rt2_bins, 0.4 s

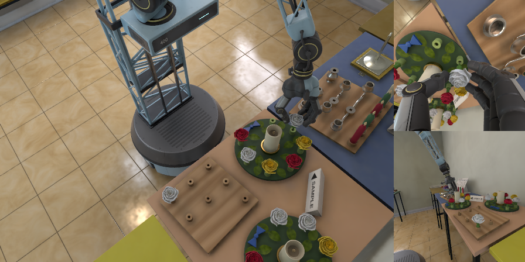R 708 112 909, 23 -16 -96, 58 81 0, 45, tips 0 -34 175, 30 26 177, 0 35 179, -30 26 178. Camera 999 -501 1825, -45 29 -84, 65 76 -9

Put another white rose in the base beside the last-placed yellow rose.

0 128 130 120 128 128 128 205 128 128 128 128 128 128 128 128 128 128 128 128
